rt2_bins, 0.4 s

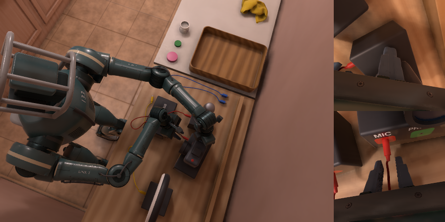R 525 123 46, 58 -6 -82, -12 -99 -2, 23. L 638 116 89, 18 -19 -97, 66 -70 26, 0. Base. Camera 495 -166 1171, -6 32 -94, 94 34 5

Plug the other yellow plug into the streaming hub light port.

0 114 131 162 146 133 140 201 124 134 182 128 128 128 255 128 128 128
